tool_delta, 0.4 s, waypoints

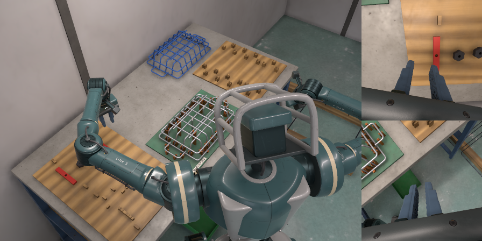R 402 1105 1006, -22 87 45, 90 0 43, 14. L -337 1135 953, 0 100 0, -81 0 -58, 28. Base. Camera 1290, -2 77 64, 100 3 0

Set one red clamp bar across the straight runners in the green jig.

R500500500499500501500 L483548559500500470500 B500501500
